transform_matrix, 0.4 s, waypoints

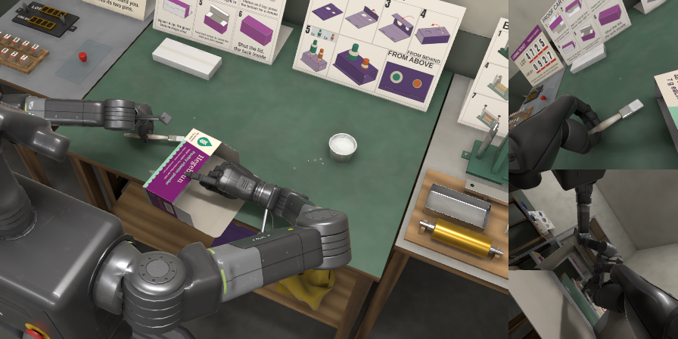R 439 -74 849, 19 82 -55, -25 58 78, 0, tips 32 78 95, 29 111 121, 5 40 64, -10 38 59, -22 37 54. L 507 152 842, 0 0 -100, -93 -37 0, 8, tips 14 -35 124, 23 -58 125, 6 -58 125, -10 -42 56, -22 -42 51. Base. Camera -232 -493 1976, 54 24 -81, 42 -91 1
right matrix: -0.950 -0.251 0.186 0.439 0.007 0.579 0.816 -0.074 -0.312 0.776 -0.548 0.849; gripper: 0.000; thumb: 0.032 0.078 0.095; index: 0.029 0.111 0.121; middle: 0.005 0.040 0.064; ring: -0.010 0.038 0.059; little: -0.022 0.037 0.054
left matrix: 0.372 -0.928 0.000 0.507 -0.928 -0.372 -0.002 0.152 0.002 0.001 -1.000 0.842; gripper: 0.008; thumb: 0.014 -0.035 0.124; index: 0.023 -0.058 0.125; middle: 0.006 -0.058 0.125; ring: -0.010 -0.042 0.056; little: -0.022 -0.042 0.051
base: 0.000 0.000 0.000

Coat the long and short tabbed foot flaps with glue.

right matrix: -0.949 -0.253 0.191 0.439 0.006 0.589 0.808 -0.074 -0.316 0.768 -0.557 0.846; thumb: 0.033 0.078 0.095; index: 0.029 0.100 0.124
left matrix: 0.372 -0.928 0.000 0.507 -0.928 -0.372 -0.002 0.152 0.002 0.000 -1.000 0.842; gripper: 0.000; thumb: 0.015 -0.045 0.121; index: 0.022 -0.053 0.124; middle: 0.005 -0.054 0.123; ring: -0.011 -0.042 0.057; little: -0.021 -0.041 0.051
